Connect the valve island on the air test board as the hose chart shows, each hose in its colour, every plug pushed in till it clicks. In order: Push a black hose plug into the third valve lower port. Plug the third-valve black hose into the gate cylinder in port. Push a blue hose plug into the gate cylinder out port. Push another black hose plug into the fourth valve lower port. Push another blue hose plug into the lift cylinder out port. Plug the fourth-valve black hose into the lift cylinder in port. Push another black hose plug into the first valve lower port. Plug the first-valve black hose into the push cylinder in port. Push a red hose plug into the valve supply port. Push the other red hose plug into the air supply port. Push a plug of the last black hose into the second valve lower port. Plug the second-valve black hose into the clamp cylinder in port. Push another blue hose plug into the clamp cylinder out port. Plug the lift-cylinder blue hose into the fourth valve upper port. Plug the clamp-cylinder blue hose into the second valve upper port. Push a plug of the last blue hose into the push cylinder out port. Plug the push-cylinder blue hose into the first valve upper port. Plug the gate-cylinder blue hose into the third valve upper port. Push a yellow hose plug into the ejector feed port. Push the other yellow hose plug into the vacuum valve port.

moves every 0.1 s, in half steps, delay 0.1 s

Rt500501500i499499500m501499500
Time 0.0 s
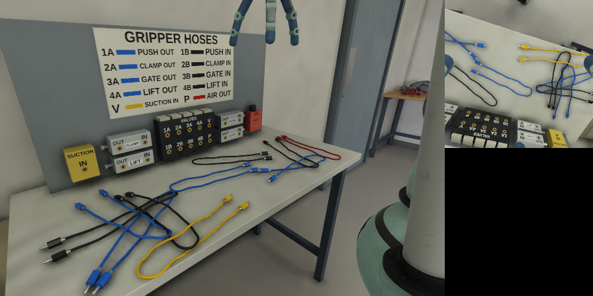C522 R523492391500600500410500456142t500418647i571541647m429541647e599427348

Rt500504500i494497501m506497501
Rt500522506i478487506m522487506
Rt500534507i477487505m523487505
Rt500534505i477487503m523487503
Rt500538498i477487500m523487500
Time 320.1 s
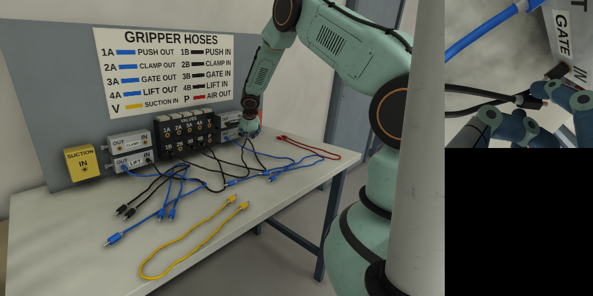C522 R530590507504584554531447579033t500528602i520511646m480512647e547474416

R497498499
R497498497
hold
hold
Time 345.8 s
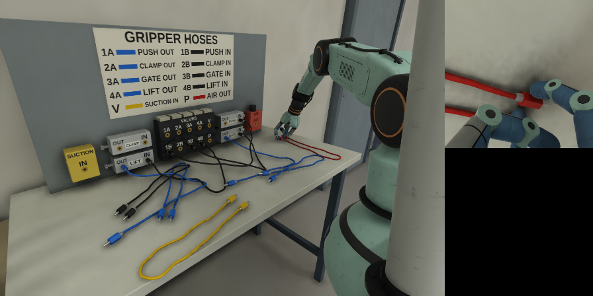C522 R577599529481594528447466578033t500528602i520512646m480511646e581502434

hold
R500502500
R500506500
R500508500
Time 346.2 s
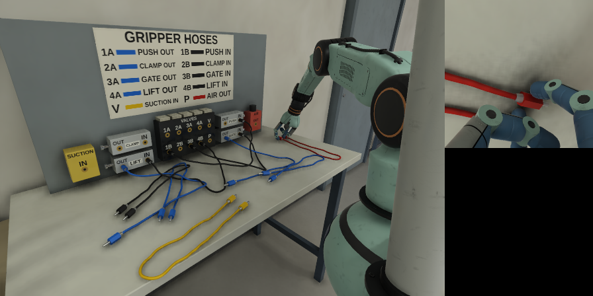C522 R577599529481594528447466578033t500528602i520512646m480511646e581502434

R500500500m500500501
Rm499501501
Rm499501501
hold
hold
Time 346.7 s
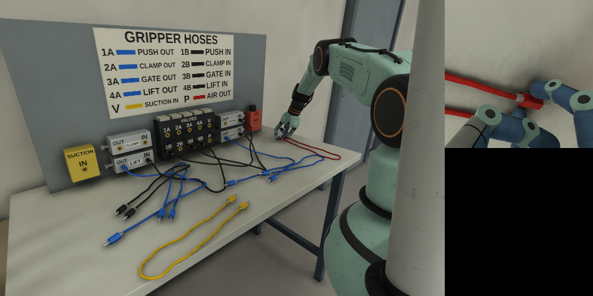C522 R577599529481594528447466578033t500528602i520512646m481512647e581502434

hold
R501500496m498500500
hold
R499500498503498501500m499499500
R499500498m500499500
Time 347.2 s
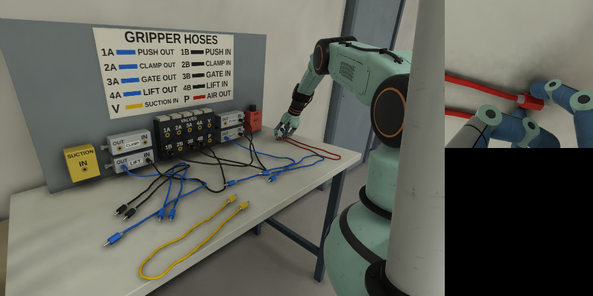C522 R577599529481594528447466578034t500528602i520512646m479512647e581501434

R499498498500500500500m502499500
hold
Rm501500500
Ri494496501m507496500
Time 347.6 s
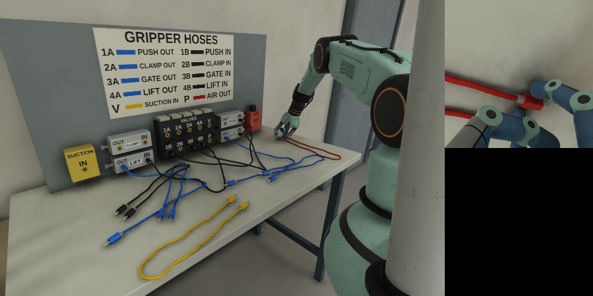C522 R577599529481594529447465578033t500528602i520512646m480511647e581500434

Ri487492493m513493493
Ri487492493m513493493
Ri487493493m513493493
Ri487495492m513495492
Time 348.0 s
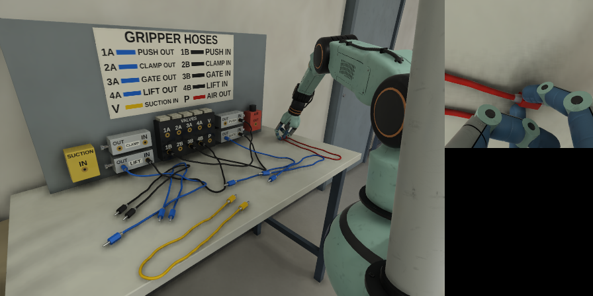C522 R577599529481594529447465577020t500528602i512505643m488505643e581500434

Ri486497492m514496492
Rm514498492
hold
hold
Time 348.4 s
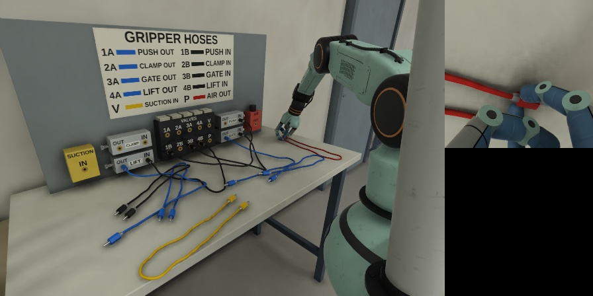C522 R577599529481594529447465578019t500528602i512503643m488503643e581500434

Rt500500498
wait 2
R501476497
R503450491501498502500
R506424473506490504500
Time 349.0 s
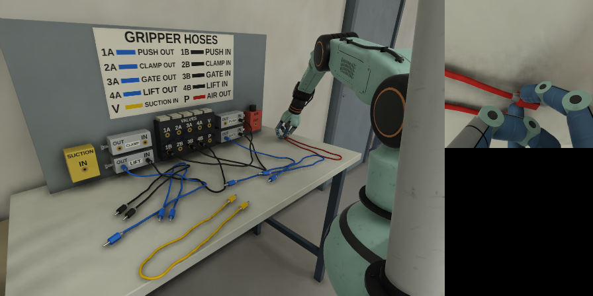C522 R577596528480594529447465577019t500528600i512503643m488503643e581499433

R508410455508482506500
R504402440509476508500
R495404428510472511500
R481410418511468515500
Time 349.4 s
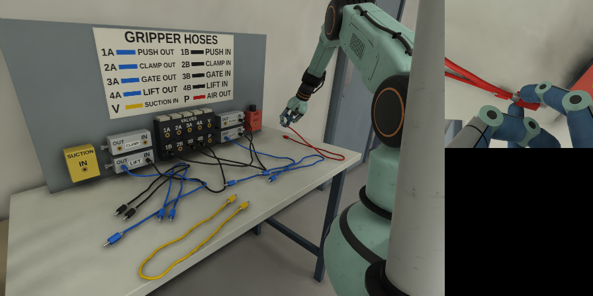C522 R578576517472591532439458567019t500528600i512503643m488503643e583478426

R470418413511462515500
R459426412512460517500
R452432412511460520500
R442444412508462518500
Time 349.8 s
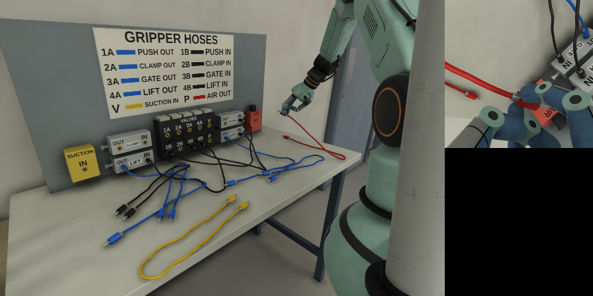C522 R570559499453583531429444544019t500528600i512503642m488503643e583458412

R431458411506464517500
R419474413501470510500
R411490420498478501500
R404506424496482495500
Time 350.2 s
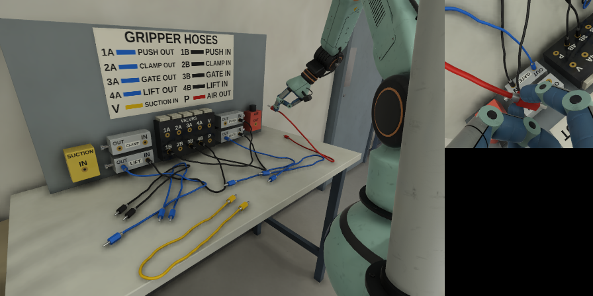C522 R553551480441578521426437525019t500528600i512503642m488503643e579448401

R399518428496482493500
R397530437498486492500
R399542449497492490500
R402558465494510483500
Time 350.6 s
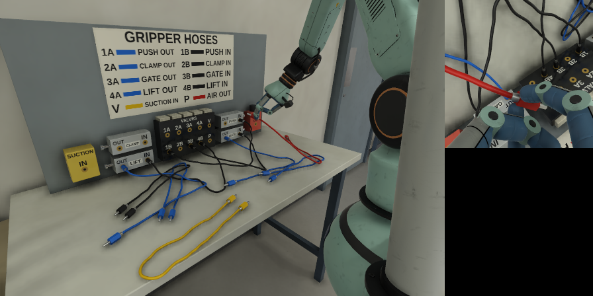C522 R531556465443581514421442518019t500528600i512503642m488503643e570444395

R406570482493528477500
R414568501493536477500
R423560517491536480500
R435544527493538485500
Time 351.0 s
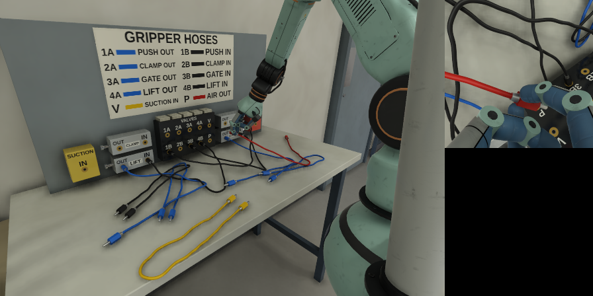C522 R512571463460590518418456537019t500528600i512503642m488503642e556448397

R446530534496538489500
R453528536496538493500
R457534537496538495500
R464550533499536498500
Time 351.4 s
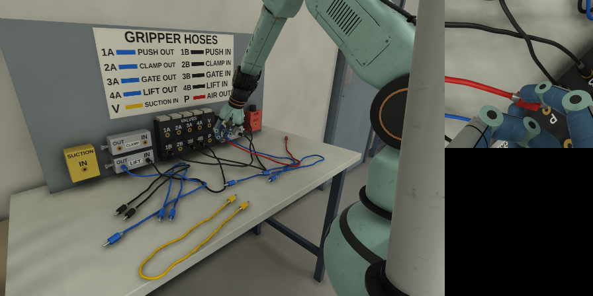C522 R500578471473593523429464560019t500528600i512503642m488503642e546456402

R471562528503530501500
R472548530503518501500
R470526531
R481510519500502500500
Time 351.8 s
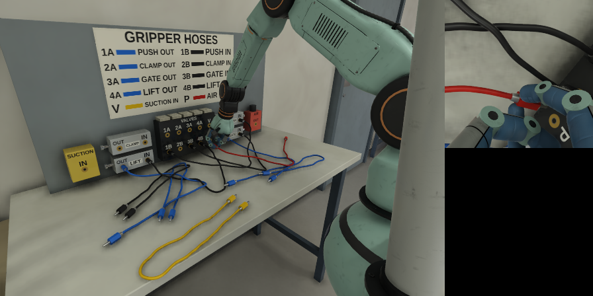C522 R493589478477593528440464572019t500528600i512503642m488503642e538467407

hold
hold
hold
hold
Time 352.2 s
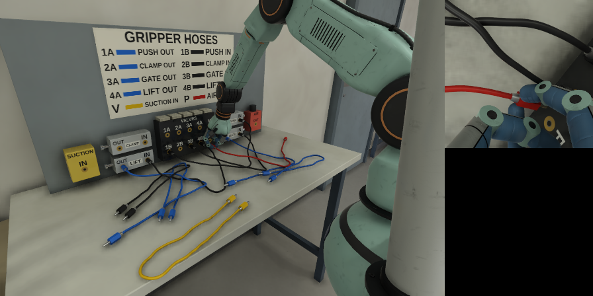C522 R492590480477593528440464572019t500528600i512503642m488503642e537470409

hold
hold
hold
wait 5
R502492512
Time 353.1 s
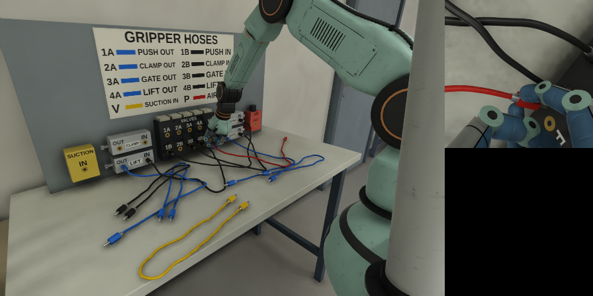C522 R492590480477593528441464572019t500528600i512503642m488503642e537470409

R506486523
R506490525
R504494524
R502496514
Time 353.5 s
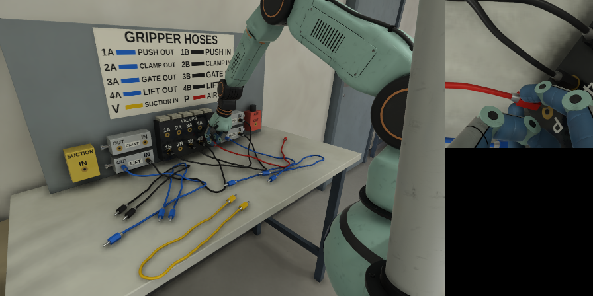C522 R493588484477593528441464572019t500528600i512503642m488503642e538471410

hold
hold
hold
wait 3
R499502503
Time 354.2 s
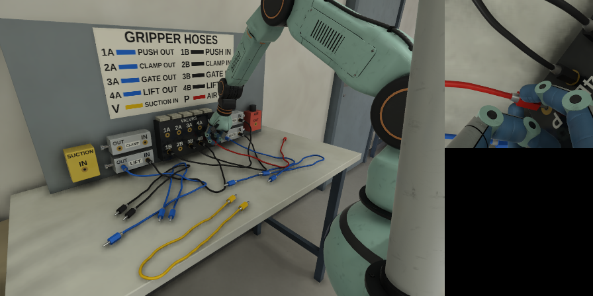C522 R493587485477593528441464572019t500528600i512503642m488503642e538471410

R500504506
R499506509
R498506507
R499504504
